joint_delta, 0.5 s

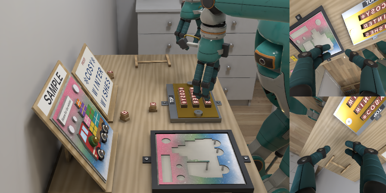R joints 119 63 -65 122 109 -96 60, 387 -103 993, 1 0 -100, 88 48 1, 37, tips 0 -28 145, 12 26 146, -12 26 146. L joints 139 83 -100 114 -66 84 -76, 452 237 993, 1 -1 -100, -65 -76 0, 36, tips 0 27 145, 12 -26 147, -12 -26 146. Torso joints 398. Base. Camera 759 965 1408, -17 -86 -49, -98 20 -1

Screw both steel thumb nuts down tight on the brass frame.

R500530513509519487485499t500500500i500501500m500501500 L502516506481503524470499t500500500i500499500m500500500 B500500500
